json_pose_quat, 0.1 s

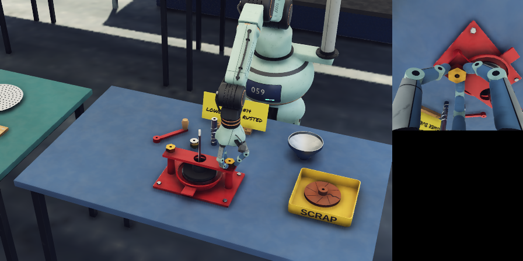R 624 36 898, -1 0 -100, 21 -98 0, 26, tips 0 -22 145, 19 9 145, -14 14 145. Base. Camera 2041 475 2047, -77 -30 -57, -36 93 0
{"arm": {"position": [0.624, 0.036, 0.898], "rotation": [0.000, 0.994, 0.108, -0.005], "gripper": 0.026, "thumb": [0.000, -0.022, 0.145], "index": [0.019, 0.009, 0.145], "middle": [-0.014, 0.014, 0.145]}, "base": [0.000, 0.000, 0.000]}

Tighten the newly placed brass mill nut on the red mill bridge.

{"arm": {"position": [0.626, 0.038, 0.899], "rotation": [0.004, 0.996, 0.086, -0.004], "gripper": 0.011, "thumb": [0.001, 0.007, 0.129], "index": [-0.016, 0.000, 0.123], "middle": [0.006, -0.024, 0.118]}}
